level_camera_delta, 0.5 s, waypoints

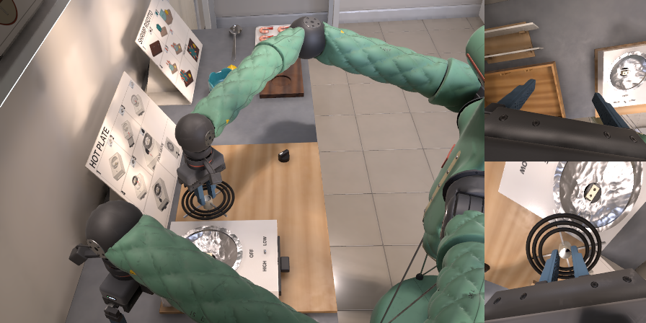R -156 900 850, 0 100 0, -73 0 -68, 23. L -230 767 469, 0 100 0, 40 0 92, 110. Camera 1053, -5 68 73, 100 7 0

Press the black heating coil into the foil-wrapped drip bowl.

R499509389500500501477 L500500500500500500500
